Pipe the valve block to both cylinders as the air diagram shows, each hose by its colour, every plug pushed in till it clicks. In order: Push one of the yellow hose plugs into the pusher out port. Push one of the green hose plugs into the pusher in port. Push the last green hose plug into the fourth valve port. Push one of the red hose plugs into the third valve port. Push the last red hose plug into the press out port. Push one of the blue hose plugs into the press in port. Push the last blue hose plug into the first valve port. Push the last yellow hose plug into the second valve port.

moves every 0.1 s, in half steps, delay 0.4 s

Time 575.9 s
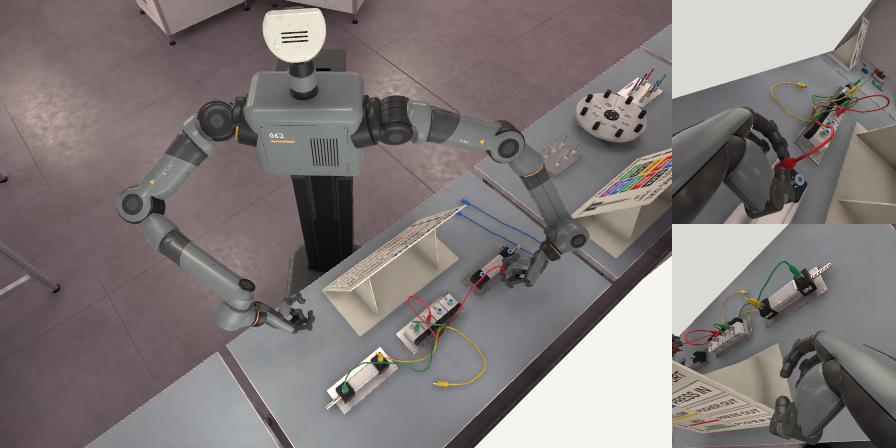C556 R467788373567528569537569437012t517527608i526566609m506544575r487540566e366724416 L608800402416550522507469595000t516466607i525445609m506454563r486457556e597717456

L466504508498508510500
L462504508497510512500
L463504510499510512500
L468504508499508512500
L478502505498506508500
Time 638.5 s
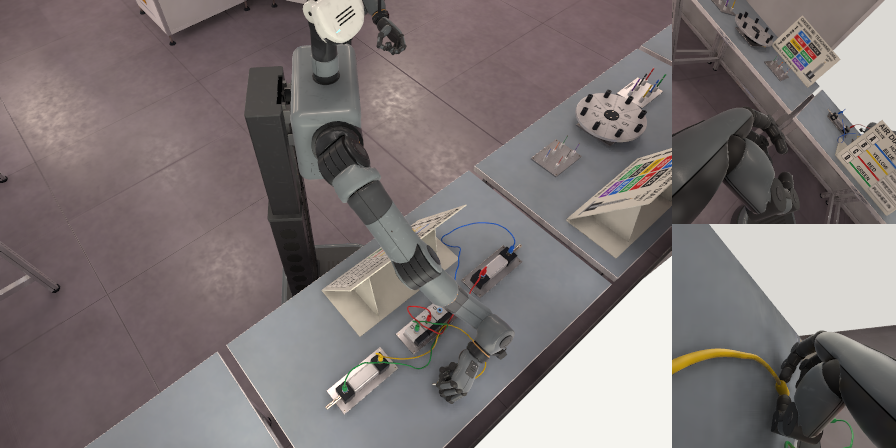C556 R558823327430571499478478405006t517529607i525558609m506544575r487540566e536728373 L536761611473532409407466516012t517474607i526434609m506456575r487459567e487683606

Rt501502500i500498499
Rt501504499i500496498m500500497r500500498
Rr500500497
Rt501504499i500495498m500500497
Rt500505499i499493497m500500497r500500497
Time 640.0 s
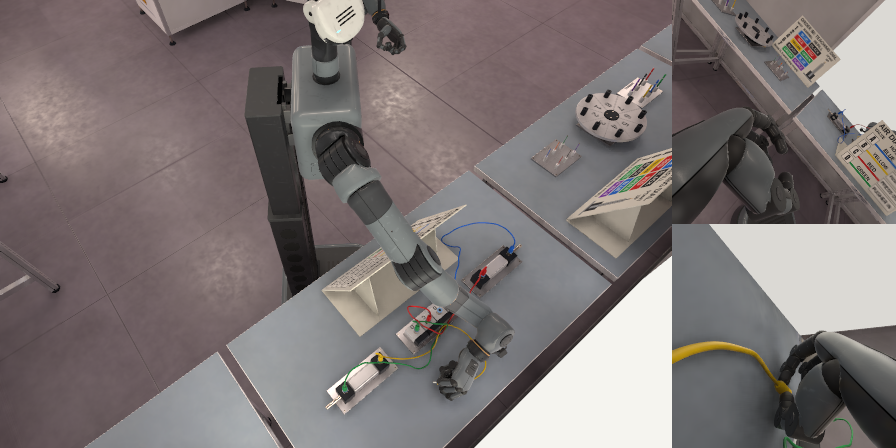C556 R558822329430572501478480405000t515533607i524554610m506544566r487541559e536726372 L536761611473532409407466515012t517474607i526434609m506456575r487459567e487683606

Rt504507497r500501500
R500500500
hold
R499496498
R502484493502498496500
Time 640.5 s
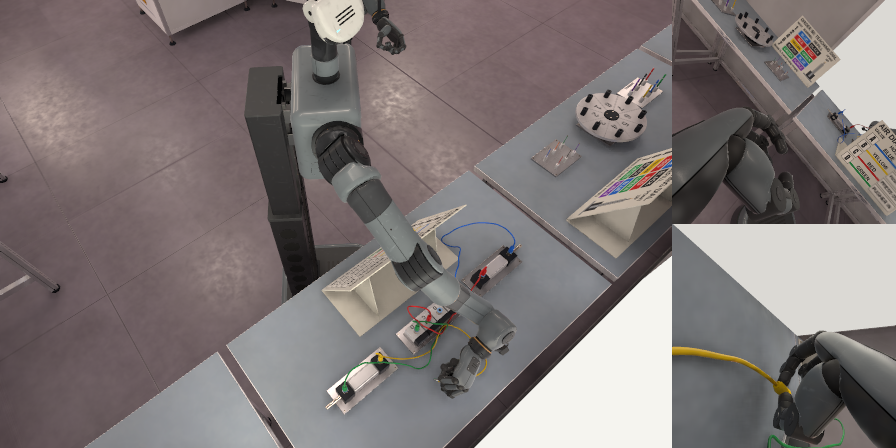C556 R558818329430572501478480405001t516532607i524553610m506545563r486542556e535722369 L536761611473532409407466515012t517474607i526434609m506456575r487459567e487683606

R507470487504494489500
R507470484509488480500
R504476486516482469500t503509497i499489492m500500501
R504480492521476462500t503511496i499487491
R502480496524470460500t504513495i499486489
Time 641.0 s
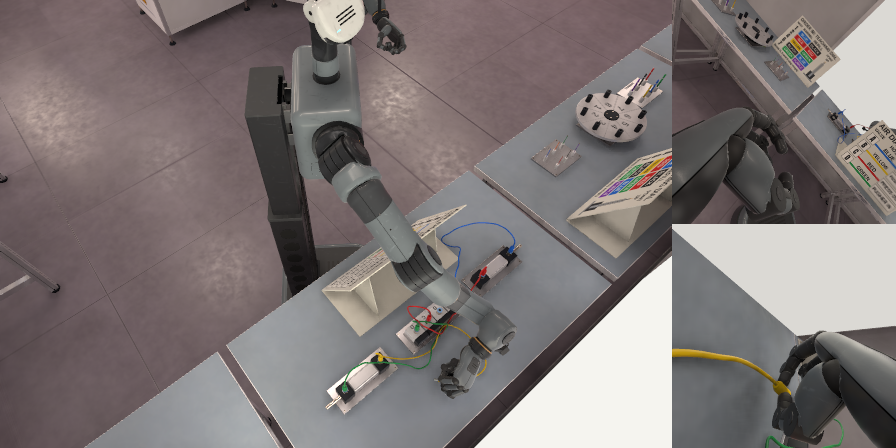C556 R558816328431573501479481404001t516532607i524553610m506545563r486543556e535720368 L536761611473532409407466516012t517474607i526434609m506456575r487459567e487683606

R502482499526468459500t504514494i499484488
R503484500527468460500t504516492i499483486
R503486503528468462500t505518492i499482485
R501486507528468462500
R499486508529468463500
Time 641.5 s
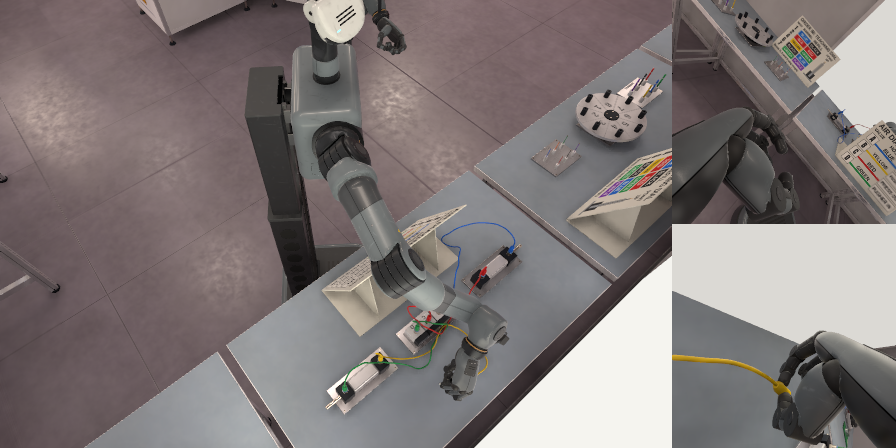C556 R561810325454589502495499400001t516532607i524553610m506545563r486543556e520702357 L536761611473532409407466516012t517474607i526434609m506456575r487459567e487683606

R499486508531466465500i499482485
R500488510534466465500
R502488512534466465500
R502488512532470469500
R497490513531472475500
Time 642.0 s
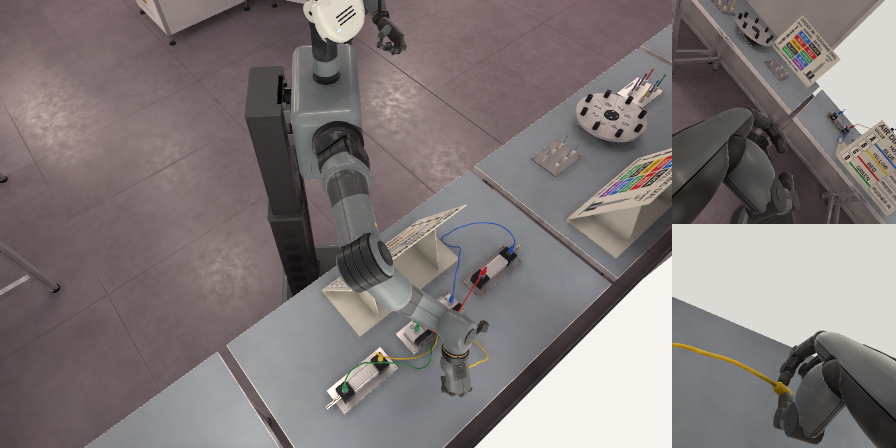C556 R563806327485598516529520406000t516533607i524553610m506545564r486543556e504686353 L536761611473532409407466516012t517474607i526434609m506456575r487459567e487683606

R500490516533472474500
R501490520535472470500
R500488526537470470500
R500488531539470471500
R497490541541472472500
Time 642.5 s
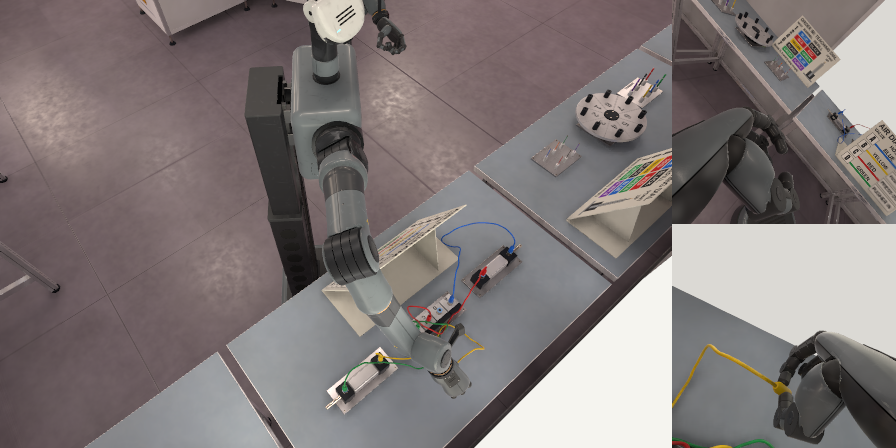C556 R563803332503591542561532428000t516533607i524553610m506545564r486543556e498681354 L536761611473532409407466516012t517474607i526434609m506456575r487459567e487683606

R499488550543472470500
R496486565538476477500
R494486582527484483500
R493492583517490489500
R493502575t506515493i499483486
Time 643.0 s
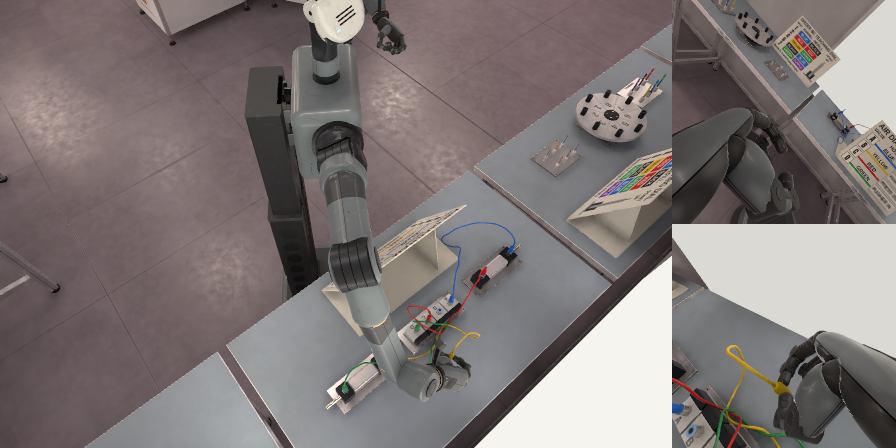C556 R564799341509569572586531460000t516533607i524553610m506545564r486543556e500689353 L536761611473532409407466516012t517474607i526434609m506456575r487459567e487683606

R494512553t505511496i499486489m500500499
R497520531t505506498i499490492r500500499
R499520511
R500510503
Rt503509497r500500501
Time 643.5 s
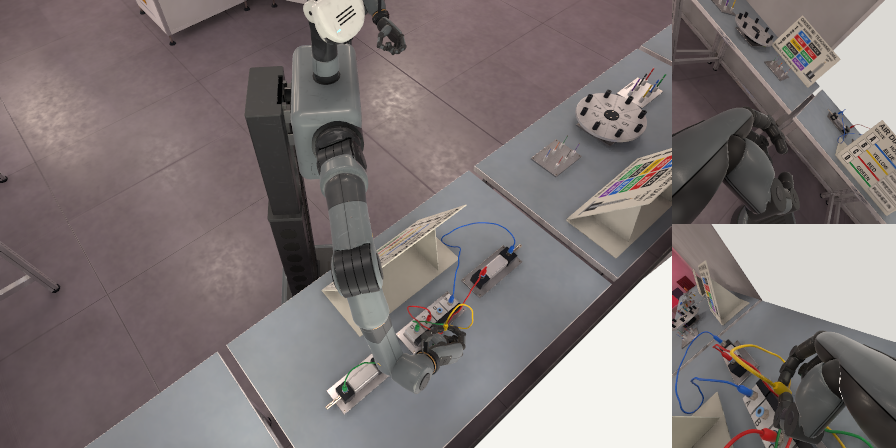C556 R562796361506550586594525479000t516533607i524553610m506545564r486543556e501692352 L536761611473532409407466516012t517474607i526434609m506456575r487459567e487683606

hold
hold
R500500500
R504502505497500500500
R510502512494500499500
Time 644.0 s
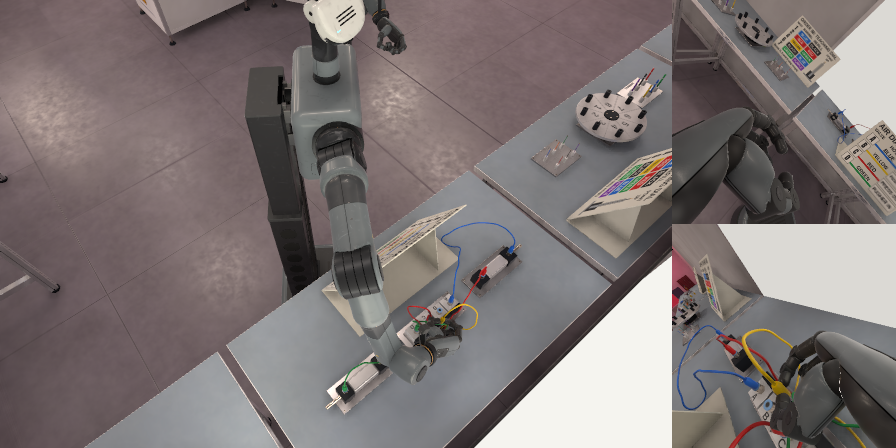C556 R562799365506550586594525479002t518530608i524552609m506545563r486543555e501694352 L537761610473532409407466515012t517474607i526434609m506456575r487459567e487683606

R516500523492502496500
R518500532488502494500
R512502537483502495500
R503502539483502495500t500511496i499490495m500500501
R493506536485502497500
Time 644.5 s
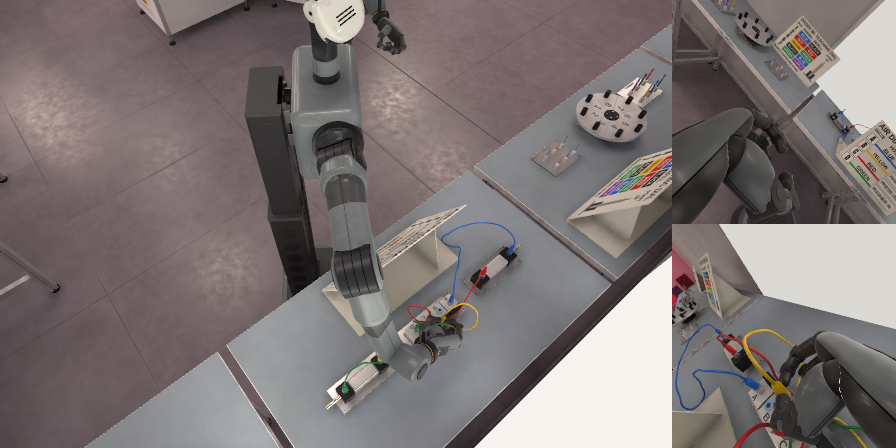C556 R563800367506552585594524478002t518530608i524552609m506545563r486543556e501693352 L536761610473532409407466516012t517474607i526434609m506456575r487459567e487683606

R490508532487502497500
R490508523492500496500
R494510512496500498500
R498508504
R500504500
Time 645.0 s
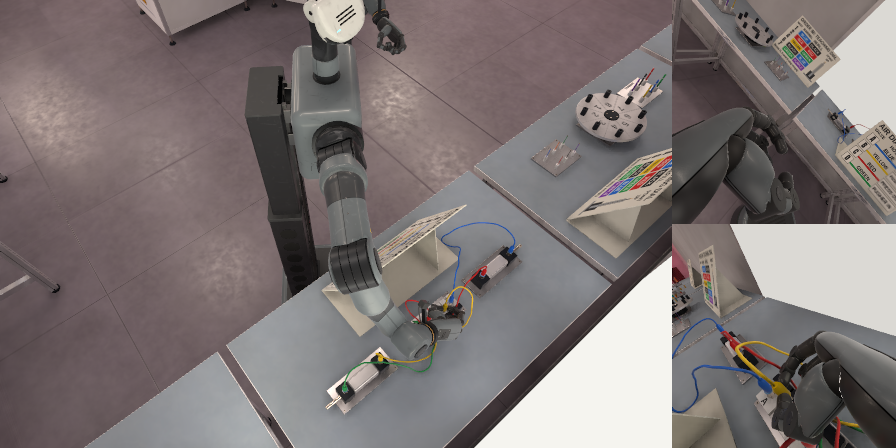C556 R565801376511562578595517473001t516531608i524552610m506545563r486543556e500689353 L536761611473532409407466516012t517474607i526434609m506456575r487459567e487683606

Rt503511496i499488492
Rt504513494i499486490
Rt504515493i499485489
R500502500t505518492i499483487
R502504499501500504500t505520490i499481485
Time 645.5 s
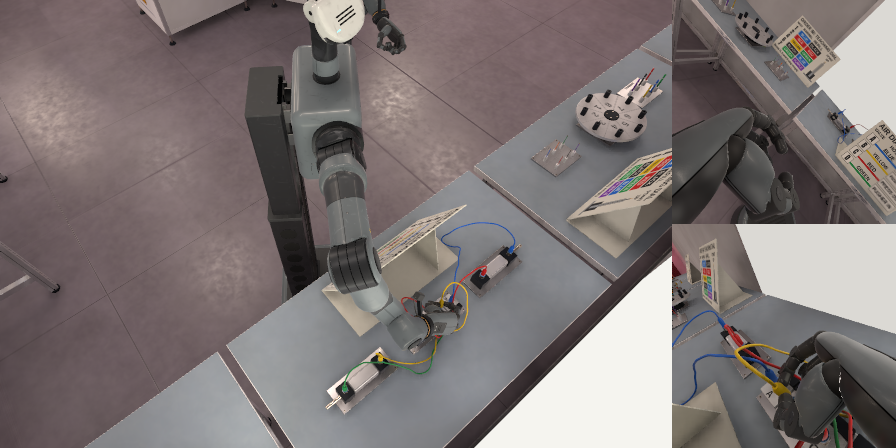C556 R564803379512565575595515472001t515532608i524552610m506545564r486543556e500689353 L536761611473532409407466516012t517474607i526434609m506456575r487459567e487683606

R502504499502500509500i498480484
R502506499502500509500t505520490
R500508497502502506500
R499512498
R499514496
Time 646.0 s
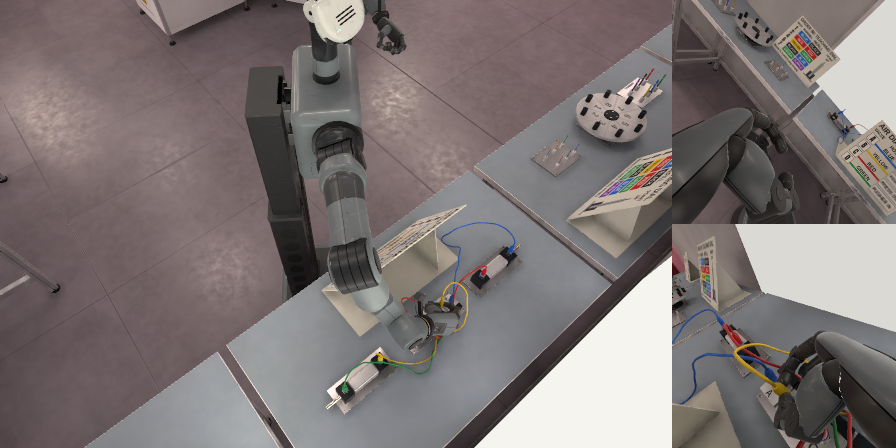C556 R564803379510565575595517472000t515532607i524552611m506545564r486543556e500689353 L536761611473532409407466516012t517474607i526434609m506456575r487459567e487683606

R499512493
R501510489500498500500
R500510484
R500510484
hold
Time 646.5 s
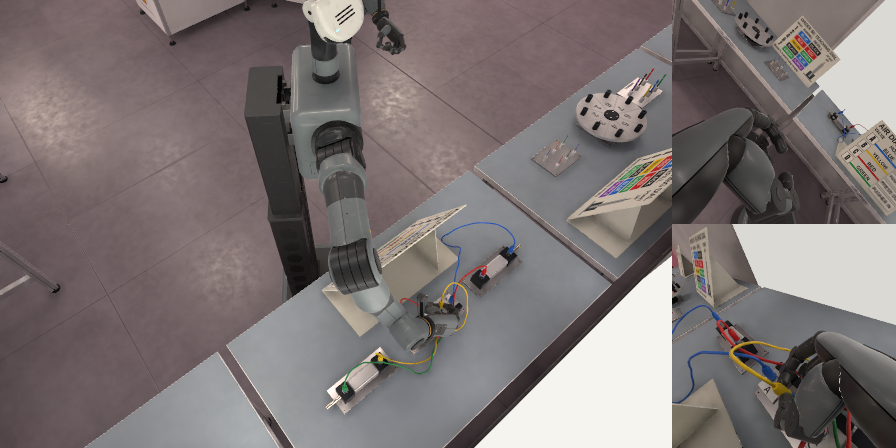C556 R563805379508565576594521472000t515532608i524552611m506545564r486543556e500690352 L536762611473532409407466516012t517474607i526434609m506456575r487459567e487683606

hold
R502506496
R502504496
hold
hold
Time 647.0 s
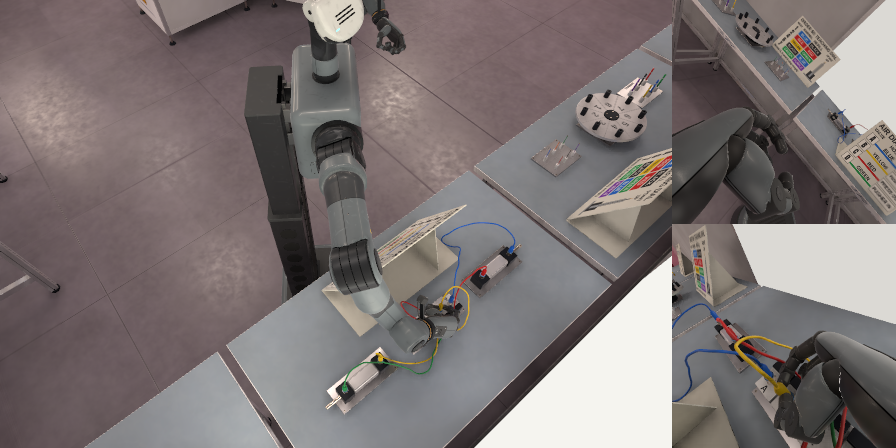C556 R563806378508565576594521472000t515532608i524552611m506545564r486543556e501691352 L536762611473532409407466516012t517474607i526434609m506456575r487459567e487683606

hold
R503504495485500504500
R503502495471502508500
R502502493469502507500
R501504492477500506500
R501504489479500506500
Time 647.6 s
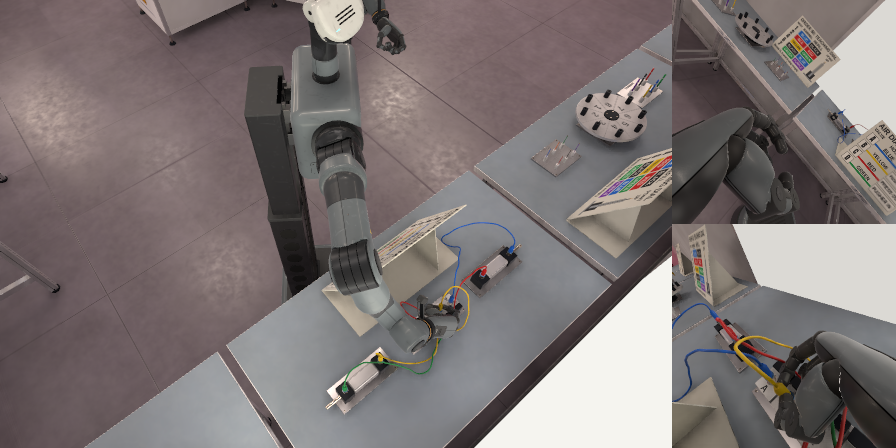C556 R563806378508565576594521472000t514532608i524552611m506545564r486543556e500691352 L536762611473532409407466516012t517474607i526434609m506456575r487459567e487683606

R501506492481500505500
R499506493
R500506490498498501500
R500506490508500501500
R500506490517500499500
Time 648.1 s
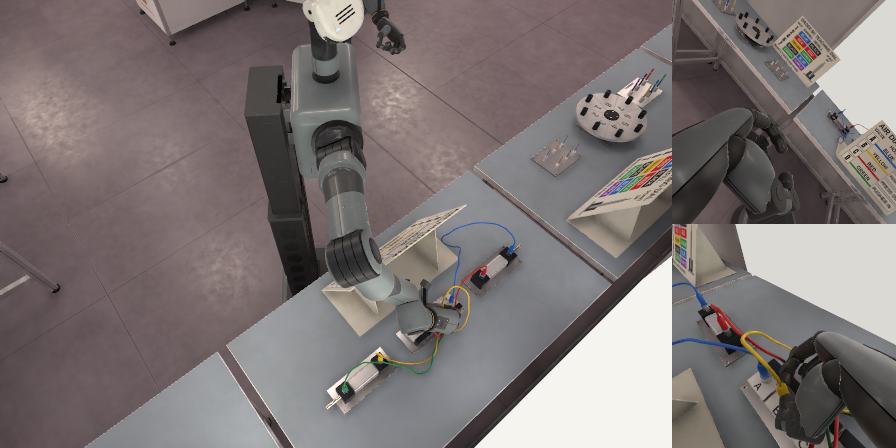C556 R564806378504581559592520466000t513532608i524552611m506545564r486543556e500684353 L536762611473532409407466516012t517474607i526434609m506456575r487459567e487683606

R498512491514500499500
R498518494507500499500
R498524494
R498528494
R498526494
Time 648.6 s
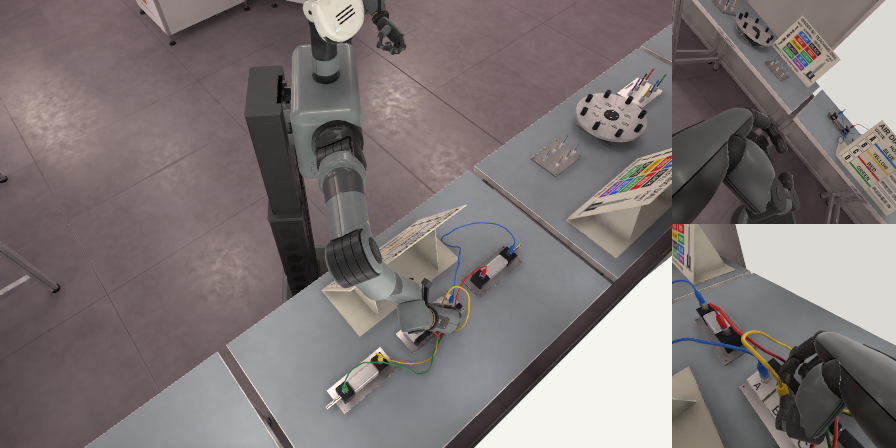C556 R564806377503579561592522467000t513532608i524552611m506545564r486543556e499685353 L536762611473532409407466516012t517474607i526434609m506456575r487459567e487683606

hold
hold
hold
R497508497
R500498500
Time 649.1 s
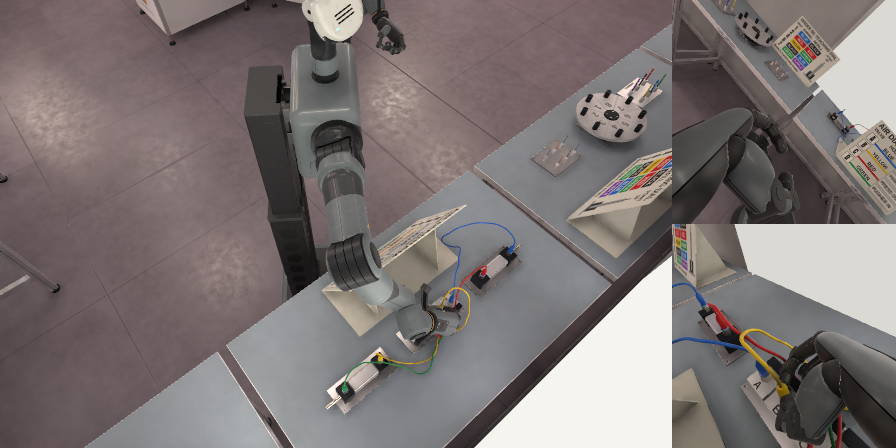C556 R564808377504577563592522467001t513531607i524551610m506545564r486543556e500687353 L536762611473532409407467516012t517474607i526434609m506456575r487459567e487683606

R500496500
hold
hold
R501498502
hold
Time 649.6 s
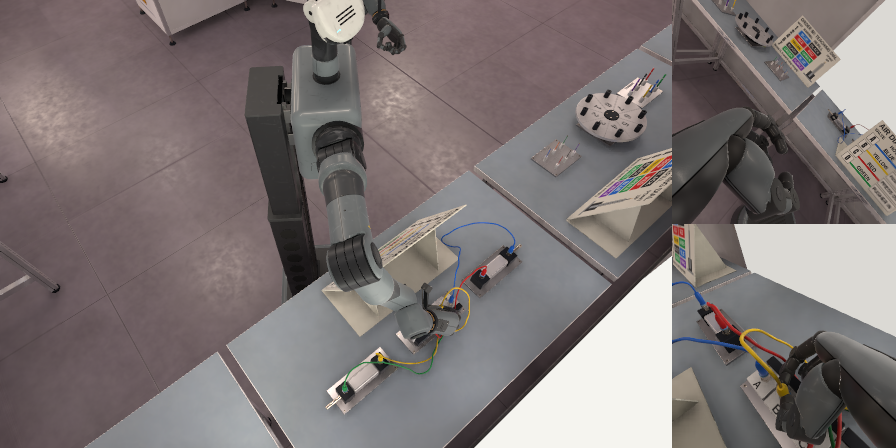C556 R564807377503577563592523467000t513532607i524552611m506545564r486543556e500686353 L537762611473532409407466516012t517474607i526434609m506456575r487459567e487683606

Ri499481484
Rt506515494i499488490m500499502r500499502
R500500500t505504498i500502495m500498507r500498506
Rt504495500i501513498m500500508r500499506
Rt504493500i502514499m500500506r500499506
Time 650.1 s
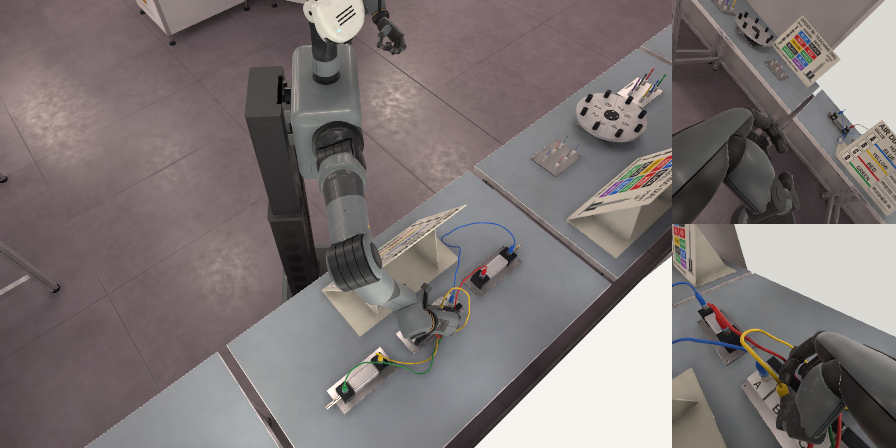C556 R563807377504577563592523467000t513532608i524552611m506545564r486543556e500686353 L536761611473532409407466516012t517474607i526434609m506456575r487459567e487683606

Rt504493501i501512501m500500505r500499505
Rt503495500i500504500r500499504
Rt501499500
Rm500500501
Rt499502500
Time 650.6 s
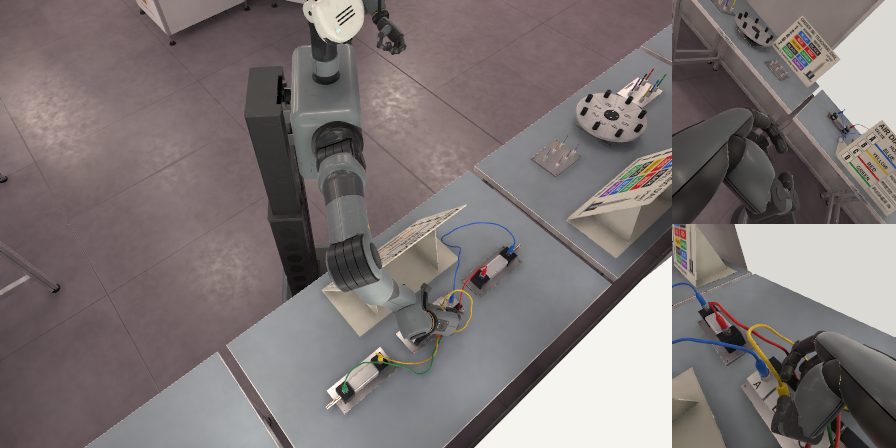C556 R563807377504577563592522467010t516527607i526565609m506544572r487541564e500686353 L536761611473532409407466516012t517474607i526434609m506456575r487459567e487683606

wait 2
R500484500
R498466501
R499450498
R498440494
R497434484
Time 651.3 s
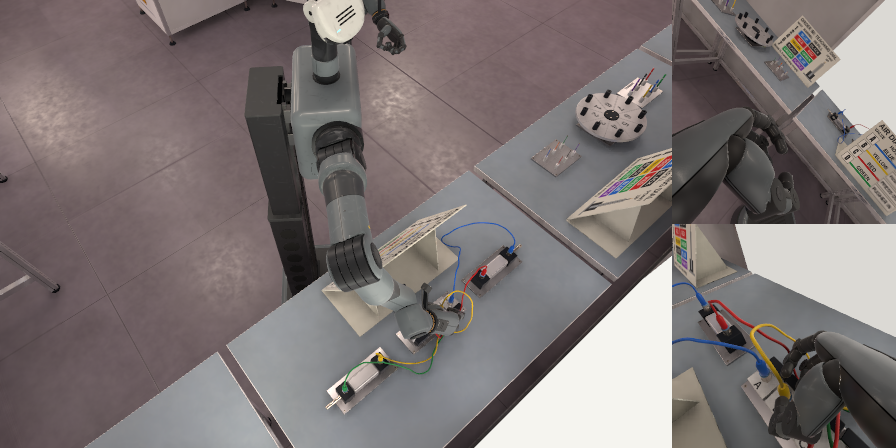C556 R564807377504577563592522467012t517526608i526566609m506544575r487540567e500686353 L536761611473532409407466515012t517474607i526434609m506456575r487459567e487683606

R494436474504500499500
R492448465512500498500
R489460460522500498500
R486468454532500498500
R483468447537500495500
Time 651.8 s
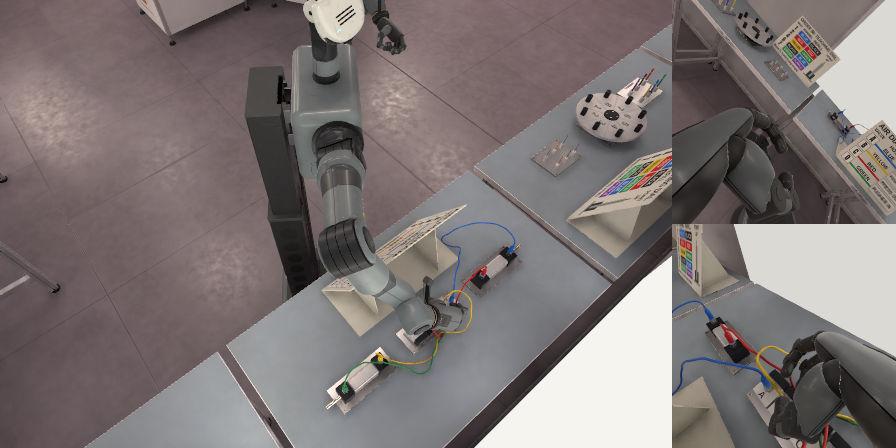C556 R563794376504578563592522467012t517527608i526566609m506544575r487540567e496674356 L536761611473532409407466516012t517474607i526434609m506456575r487459567e487683606

R479470442540500496500
R477472439540500496500
R476472435540500496500
R474472433537500495500
R475474438530500496500
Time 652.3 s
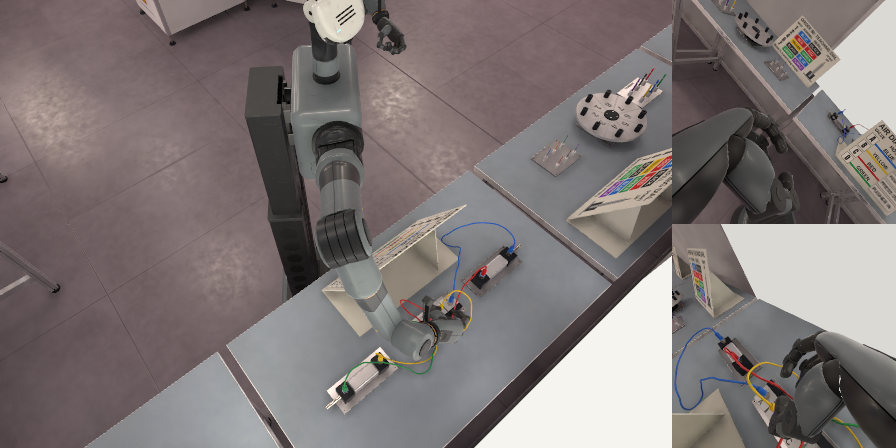C556 R560781365506563578592526472012t517527608i526566609m506544575r487540567e495671357 L536761611473532409407466516012t517474607i526434609m506456575r487459567e487683606

R480478447520500496500
R486484460512500498500
R491488473
R496494485
R499498496
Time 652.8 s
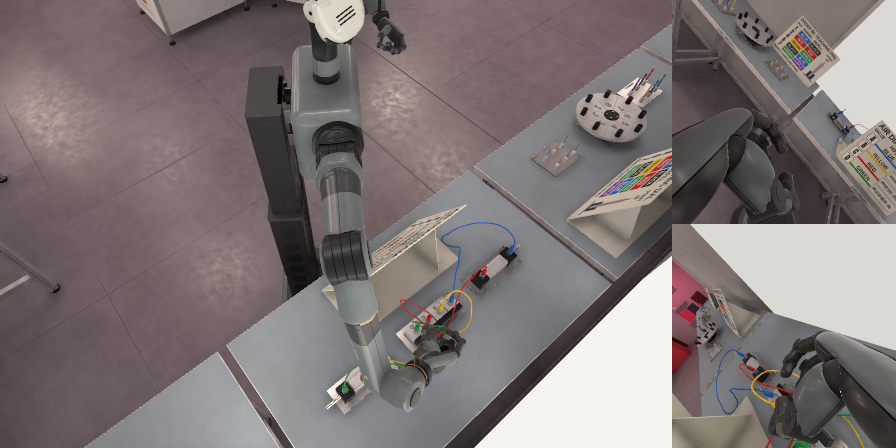C556 R553773349507534594593531482012t517527608i526566609m506544575r487540567e496683353 L536761611473532409407466516012t517474607i526434609m506456575r487459567e487683606

hold
hold
hold
hold
hold
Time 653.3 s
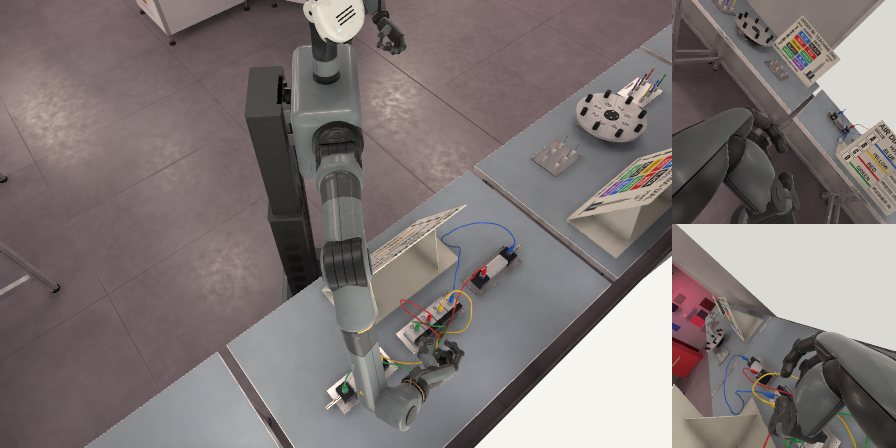C556 R551770342507529596594532484012t517527608i526566609m506544575r487540567e496687353 L536761611473532409407466516012t517474607i526434609m506456575r487459567e487683606

hold
hold
hold
hold
hold
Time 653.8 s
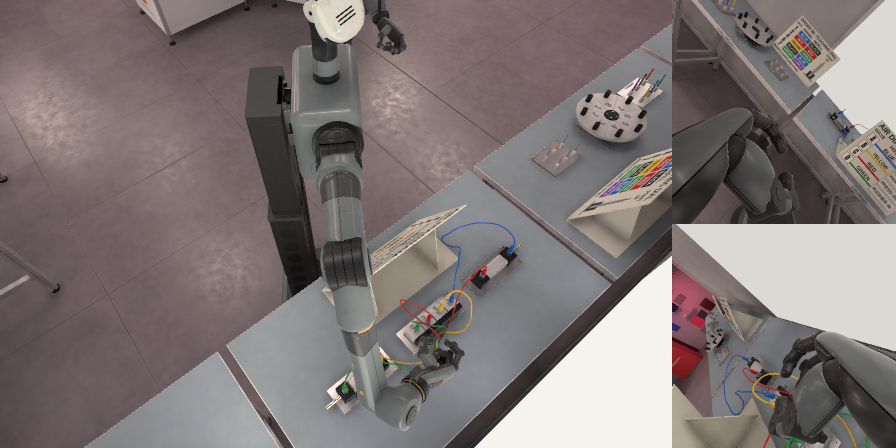C556 R551770342507529596594531484012t517527608i526566609m506544575r487540567e496687353 L536761611473532409407466516012t517474607i526434609m506456575r487459567e487683606

hold
hold
hold
hold
hold
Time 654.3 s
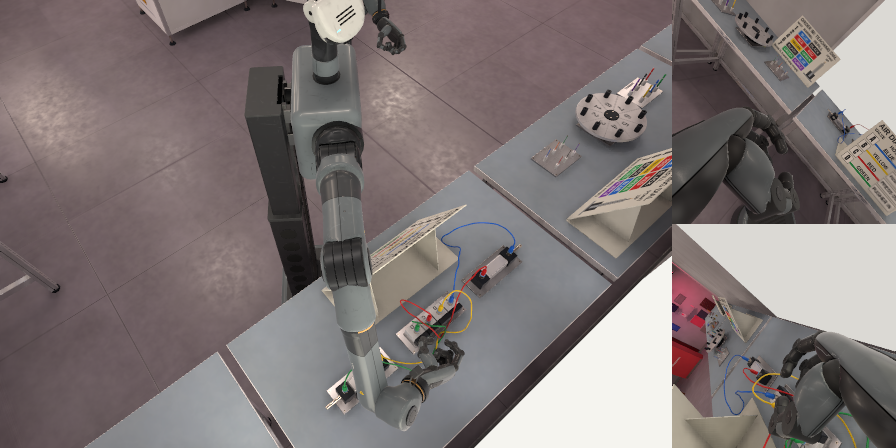C556 R551770342507529596594531484012t517527608i526566609m506544575r487540567e496687353 L536761611473532409407466516012t517474607i526434609m506456575r487459567e487683606

done
